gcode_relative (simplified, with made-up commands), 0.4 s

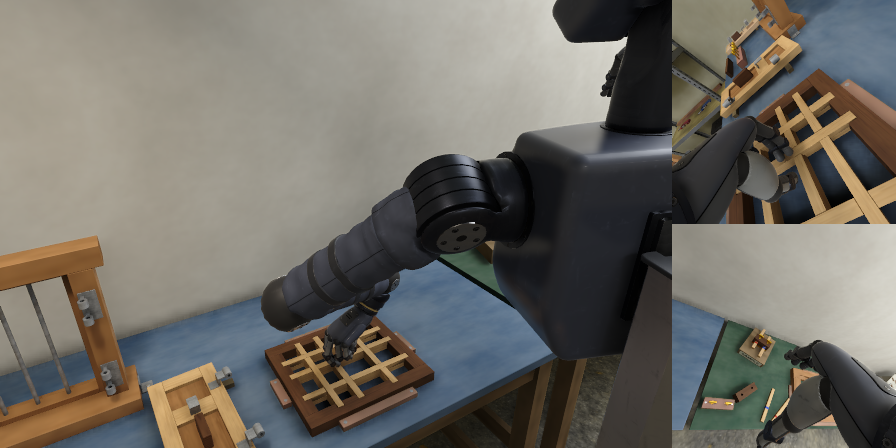R 459 -313 1485, 0 0 -100, 100 0 0, 96, tips 15 -12 123, 21 106 124, 4 106 125, -13 107 122, -28 104 102. L 379 334 929, 1 0 -100, 36 -93 0, 21, tips 15 -29 124, 24 -65 125, 7 -65 125, -10 -40 66, -21 -39 60. Base. Camera -445 432 1653, 90 -10 -41, -13 -99 -4

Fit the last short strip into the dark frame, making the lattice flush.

T2 G91 G1 X-7.8 Y10.8 Z56.2 A0.0 B0.0 C0.0 S49.9
T2 M100 (thumb) 0.1 13.1 0.0
T2 M100 (index) 0.7 -13.8 -0.4
T2 M100 (middle) -0.6 -13.7 -0.1
